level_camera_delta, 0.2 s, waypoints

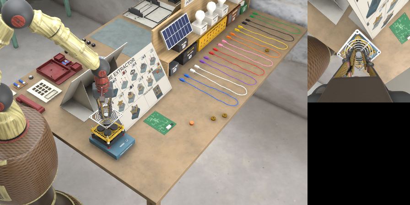R -233 1339 1287, -1 100 0, 99 1 10, 22. Base. Camera 2323, 0 70 71, 100 0 0

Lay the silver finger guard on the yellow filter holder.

R499505499500500500489 B500501500
